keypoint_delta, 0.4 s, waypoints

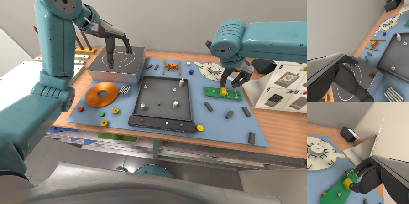R 320 312 310, 11 99 0, 99 -11 3, 29, tips 15 25 125, 24 69 125, 7 68 125. L -132 236 382, 0 100 0, -46 0 -89, 96, tips 15 12 123, 24 -106 124, 6 -106 125. Base. Camera 390, 0 82 57, 100 0 0

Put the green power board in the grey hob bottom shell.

R500510503503501504501500484t500500500i500500500m500500500 L500500500t500500500i500500500m500500500 B500500500
